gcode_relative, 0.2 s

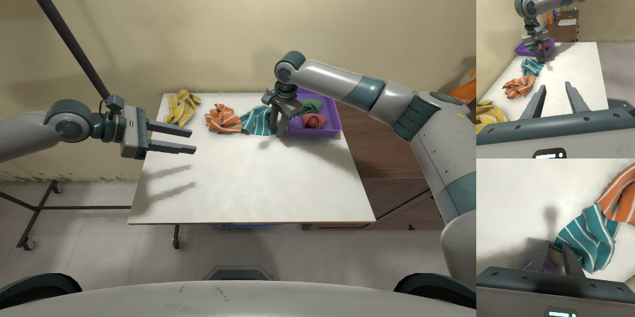R 659 -145 844, 0 0 -100, 84 54 0, 35. L 491 138 988, 25 -78 -57, -95 -30 0, 50. Base. Head 0 56. Camera 127 1 1447, 56 0 -83, 0 -100 0

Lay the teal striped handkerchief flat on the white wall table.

T1 G91 G1 X0.0 Y0.8 Z-2.0
